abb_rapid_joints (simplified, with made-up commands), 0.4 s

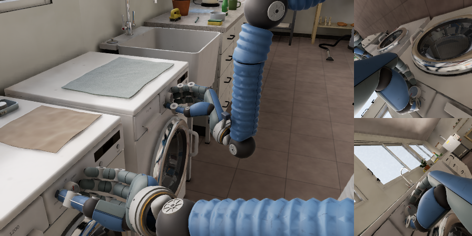R joints 75 -10 -4 77 73 100 78, 657 -456 670, 90 -44 0, -42 -86 30, 49, tips 26 37 198, 37 111 200, 7 111 200, -22 113 194. L joints 57 24 97 56 -18 -22 140, 917 44 667, 90 -43 0, 36 76 55, 50, tips 26 -37 198, 37 -111 200, 7 -113 199, -22 -113 194. Torso joints 178. Camera 760 617 1137, -9 -89 -45, -99 10 0
T_ROB_R: MoveAbsJ [74.7,-9.7,-3.7,76.7,72.6,99.9,78.4], v10, fine, tool0;
T_ROB_R: g_MoveTo 48.8;
T_ROB_R: Set_thumb [26.3,36.7,198.1];
T_ROB_R: Set_index [36.7,111.4,199.6];
T_ROB_R: Set_middle [7.4,111.3,199.6];
T_ROB_R: Set_ring [-21.7,112.5,193.8];
T_ROB_L: MoveAbsJ [56.7,24.2,97.3,55.6,-18.4,-22.4,140.0], v10, fine, tool0;
T_ROB_L: g_MoveTo 49.5;
T_ROB_L: Set_thumb [26.3,-36.7,198.1];
T_ROB_L: Set_index [36.6,-111.4,199.7];
T_ROB_L: Set_middle [7.3,-112.9,199.3];
T_ROB_L: Set_ring [-21.8,-112.6,193.7];
Set_torso [178.2];

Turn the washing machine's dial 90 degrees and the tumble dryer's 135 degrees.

T_ROB_R: g_MoveTo 38.1;
T_ROB_R: Set_thumb [26.3,37.2,198.2];
T_ROB_R: Set_index [36.7,103.6,199.6];
T_ROB_R: Set_middle [7.4,103.4,199.6];
T_ROB_R: Set_ring [-21.7,104.6,193.8];
T_ROB_L: g_MoveTo 37.5;
T_ROB_L: Set_thumb [26.4,-42.9,198.1];
T_ROB_L: Set_index [36.6,-103.5,199.7];
T_ROB_L: Set_middle [7.4,-106.7,199.2];
T_ROB_L: Set_ring [-21.7,-104.7,193.7];
